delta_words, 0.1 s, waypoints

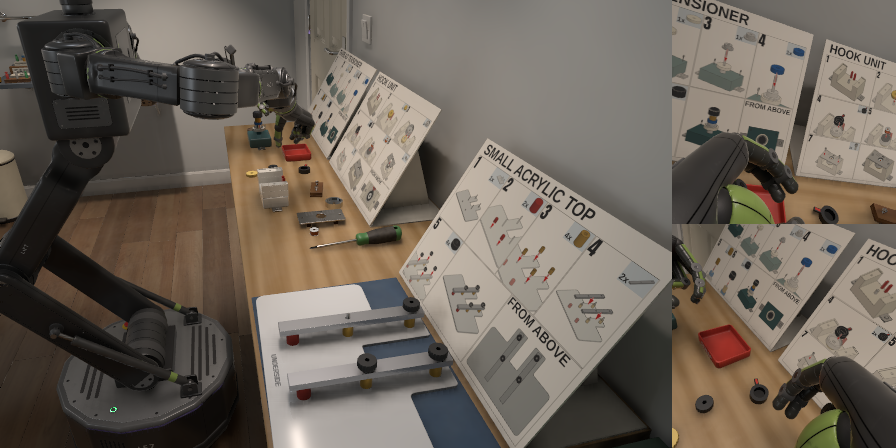R -126 411 1238, -27 92 27, 69 -1 73, 37, tips 15 20 125, 24 73 126, 6 73 125, -10 40 66, -21 39 59. L -190 397 1463, 34 58 -74, -90 0 -43, 20, tips 15 -29 124, 24 -64 125, 6 -64 125, -10 -40 67, -21 -39 60. Base. Camera 544, 0 47 88, 100 0 0

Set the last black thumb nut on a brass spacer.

R left 26 down 3 away 51 tipnear 5 ccw 14 tipright 7t500500500i500500500m500500500r500500500l500500500 L right 0 cw 1 open 1t500500500i500500500m500500501r500500499l500500501 B500501500
